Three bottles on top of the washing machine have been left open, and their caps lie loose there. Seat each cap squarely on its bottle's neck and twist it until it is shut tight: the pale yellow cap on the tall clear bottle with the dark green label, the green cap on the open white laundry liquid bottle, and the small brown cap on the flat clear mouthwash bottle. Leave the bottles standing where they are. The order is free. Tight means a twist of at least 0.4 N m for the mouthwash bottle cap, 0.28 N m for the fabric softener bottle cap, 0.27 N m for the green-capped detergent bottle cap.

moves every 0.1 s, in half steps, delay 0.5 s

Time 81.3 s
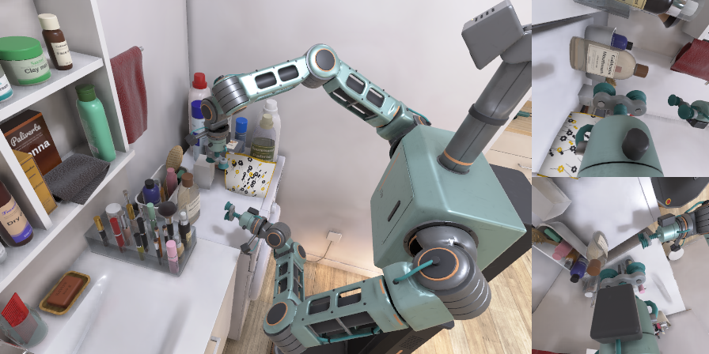C541 R484648433502600500586498449040e547573456 L494687418410502544498400502040e540676325

hold
L500500500
hold
hold
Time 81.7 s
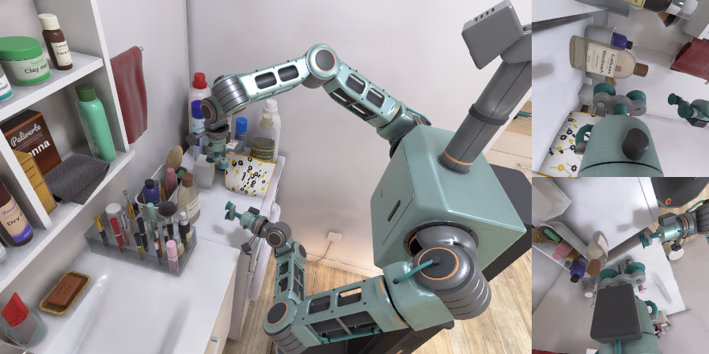C541 R484648433502600500586498449040e547573456 L494687419410502544498400502040e540676325

hold
hold
hold
hold
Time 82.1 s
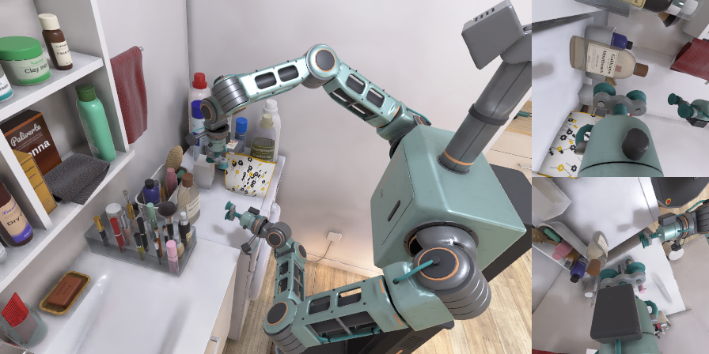C541 R484648433502600500586498449040e547573456 L494687419410502544498400502040e540676325

hold
hold
hold
hold
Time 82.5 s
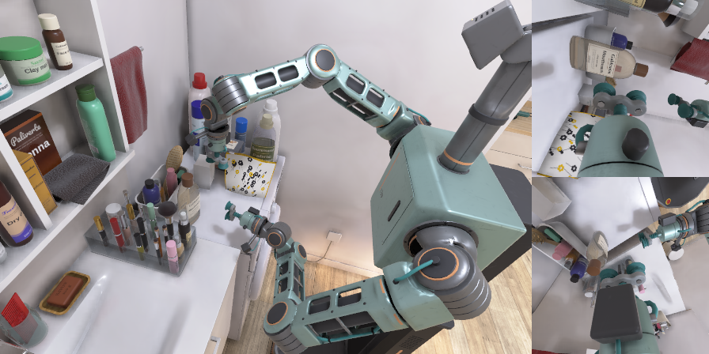C541 R483648433502600500586498449040e547573456 L494687419410502544498400502040e540676325

done
